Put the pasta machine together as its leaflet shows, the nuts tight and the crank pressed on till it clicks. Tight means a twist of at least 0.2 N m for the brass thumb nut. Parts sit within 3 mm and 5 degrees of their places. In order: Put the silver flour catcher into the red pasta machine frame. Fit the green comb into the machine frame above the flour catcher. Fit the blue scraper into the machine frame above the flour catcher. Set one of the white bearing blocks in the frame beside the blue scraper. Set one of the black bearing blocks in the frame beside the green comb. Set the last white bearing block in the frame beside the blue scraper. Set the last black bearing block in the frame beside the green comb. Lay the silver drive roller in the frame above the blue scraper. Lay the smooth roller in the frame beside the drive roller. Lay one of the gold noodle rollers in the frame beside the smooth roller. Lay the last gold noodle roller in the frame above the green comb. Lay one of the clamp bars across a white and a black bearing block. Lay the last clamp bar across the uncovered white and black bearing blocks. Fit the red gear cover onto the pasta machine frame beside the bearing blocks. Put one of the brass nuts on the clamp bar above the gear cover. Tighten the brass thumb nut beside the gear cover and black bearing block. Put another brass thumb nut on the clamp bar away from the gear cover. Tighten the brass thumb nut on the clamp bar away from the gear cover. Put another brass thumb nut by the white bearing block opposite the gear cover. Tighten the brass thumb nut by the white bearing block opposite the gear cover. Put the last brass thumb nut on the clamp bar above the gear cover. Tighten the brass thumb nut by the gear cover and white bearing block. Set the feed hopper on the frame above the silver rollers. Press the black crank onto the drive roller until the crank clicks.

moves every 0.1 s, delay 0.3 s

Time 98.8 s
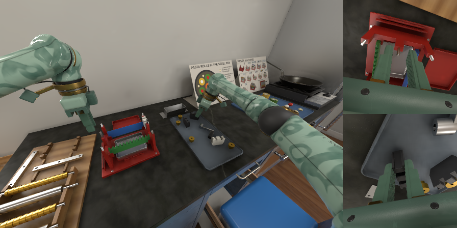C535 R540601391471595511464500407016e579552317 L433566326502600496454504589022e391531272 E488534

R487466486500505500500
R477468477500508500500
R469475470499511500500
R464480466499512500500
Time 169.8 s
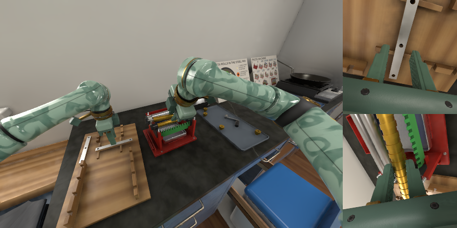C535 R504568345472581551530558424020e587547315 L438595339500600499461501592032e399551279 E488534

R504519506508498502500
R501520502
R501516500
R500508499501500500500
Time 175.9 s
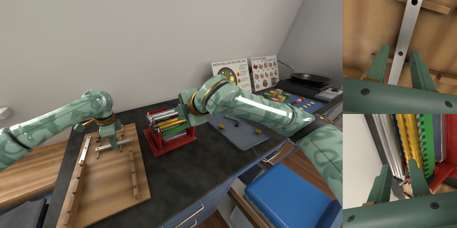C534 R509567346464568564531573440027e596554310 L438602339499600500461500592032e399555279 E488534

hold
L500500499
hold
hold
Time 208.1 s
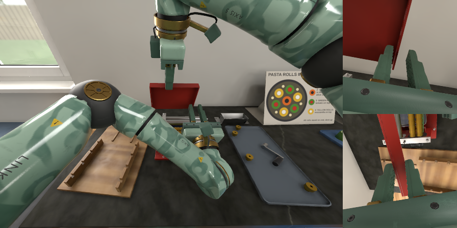C535 R500533335494595529507530405018e567508297 L520552338492471595599503510021e473519294 E499534

R496501501499493498500 L453509490487485481500
R493503501498487497500 L454510490487485480500
R490505502497480495500 L454510490487485480500e471485504
R488506503497474494500 L455510490487485480500e464488507
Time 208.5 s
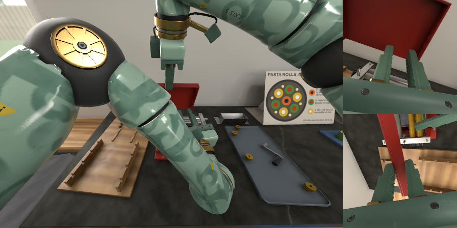C535 R500533335494596529510529405018e566508298 L507554333474487596596487524021e474505286 E499534

R486507503496470494500 L455510489487486480500e458490508
R486507503496469493500 L456511488487486480500e454492507
R486507503496468493500 L456510488487486481500e449496507
R486508503496468493500e474506499 L456510488487485481500e444500506
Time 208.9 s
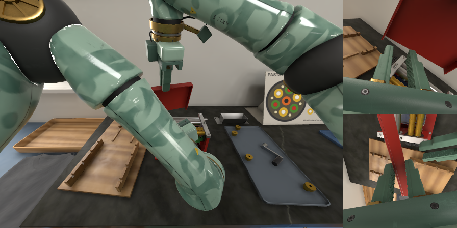C535 R495535336492597522541523412018e559513300 L488558328456514589583468546021e460499288 E499534

R486508503496468493500e473502497 L458510488487486481500
R486507503496468493500e471501494 L458511487487486481500
R486507503496468494500e471498492 L459510487487486481500
R487511503496469495500e472502493 L459510487487486481500
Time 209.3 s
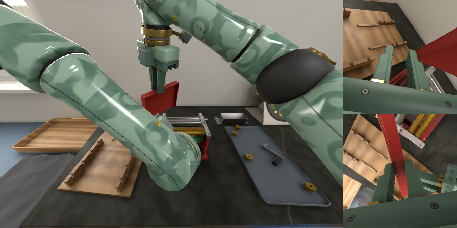C535 R490539337494599511579511439018e548516300 L470563323448543574561458567021e437499291 E499534

R488520503496471497500e478511497 L460510487487486481500
R490531503497477498500e489519503 L461510487487486481500
R495543502498486499500 L462509487487486481500
R498549501499493500500 L463508487488486482500
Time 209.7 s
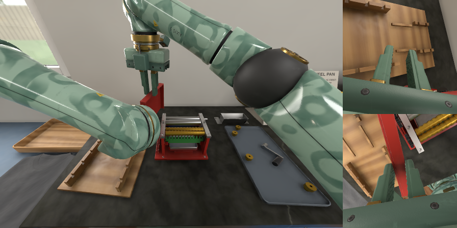C534 R483545339499600502599501485018e537518298 L451568318453572551531460586021e409506287 E499534

R499547500499496500500 L463508487488487482500
R501538499 L463508487487487481500
R508524499 L463507487487486481500
R515511500 L465506487488487482500
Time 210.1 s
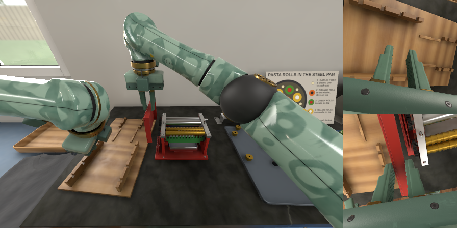C535 R482562340500600500600500500018e539531302 L437572313465589531506470595021e385517274 E499534

R518503500 L470505489489488485500
R514500499 L475504491491490487500
L482503493493493491500
L489502495496496495500
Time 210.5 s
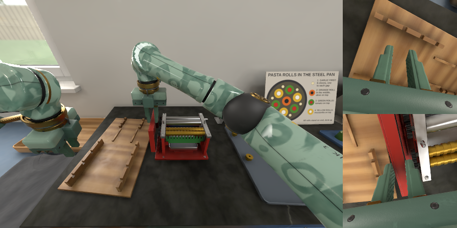C535 R486572340500600499600500501018e546537305 L422575308488599509483489598021e371529258 E499534

L495500498498498498500
R501499500
hold
hold
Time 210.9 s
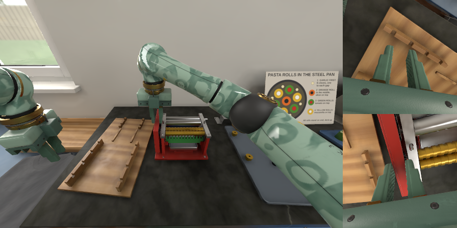C535 R488572340500600499600500501018e548537305 L415576305500600500473500596021e368532252 E499534

hold
hold
hold
R501498499
hold
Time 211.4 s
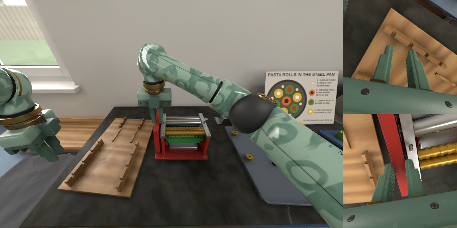C535 R488572340500600499600500501018e548537305 L415576305500600500473500596021e368532252 E499534

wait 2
R500499500
R500501502500499500500
R501502503499499499500
R501503502
R500504500
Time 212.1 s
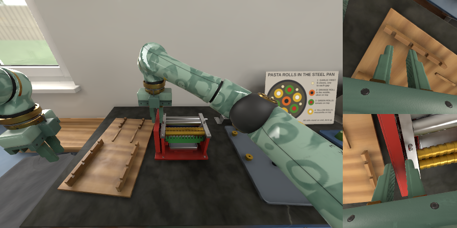C535 R488572340500600499600500501018e548537305 L415576305500600500473500596021e368532252 E499534

R501504499
R502503500
R502502500
R501502499 L500500499
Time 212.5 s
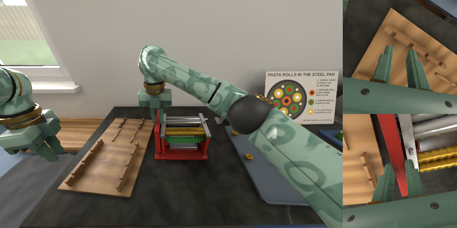C535 R488574341501600498600499502018e547538305 L415576305500600500473500596021e368532252 E499534

R501502499
R501503499
R500503500
R500504500
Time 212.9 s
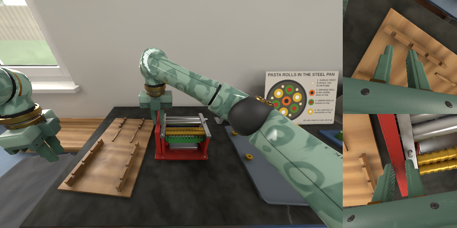C535 R489575341501600498600499501018e548540305 L415576305500600500473500596021e368532252 E499534

R500504499
R500505499
R500505500
R500500500500500500500
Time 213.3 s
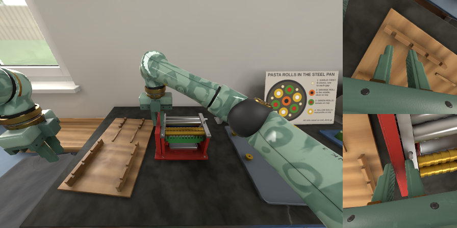C534 R489577341501600498600499501018e548541305 L415576305500600500473500596021e368532252 E499534

hold
R501499501
hold
hold
